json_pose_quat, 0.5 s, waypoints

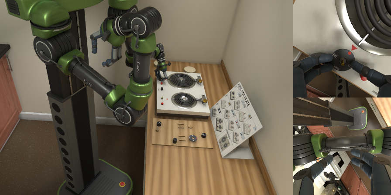R 303 -214 1597, -47 -1 -88, 88 0 -47, 40, tips 0 -29 145, 12 28 146, -12 28 146. L 115 685 932, 3 2 -100, 89 -45 2, 36, tips 0 27 129, 12 -27 131, -12 -26 131. Base. Camera 830 -824 2049, -38 69 -62, 85 52 6
{"right": {"position": [0.303, -0.214, 1.597], "rotation": [0.167, -0.686, -0.686, 0.174], "gripper": 0.040, "thumb": [0.000, -0.029, 0.145], "index": [0.012, 0.028, 0.146], "middle": [-0.012, 0.028, 0.146]}, "left": {"position": [0.115, 0.685, 0.932], "rotation": [0.000, 0.851, 0.526, 0.018], "gripper": 0.036, "thumb": [0.000, 0.027, 0.129], "index": [0.012, -0.027, 0.131], "middle": [-0.012, -0.026, 0.131]}, "base": [0.000, 0.000, 0.000]}

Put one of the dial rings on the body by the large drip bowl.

{"right": {"position": [0.303, -0.213, 1.598]}, "left": {"position": [0.115, 0.686, 0.931], "rotation": [0.000, 0.851, 0.525, 0.017], "gripper": 0.055, "thumb": [0.000, 0.037, 0.135], "index": [0.012, -0.036, 0.136], "middle": [-0.012, -0.036, 0.136]}}
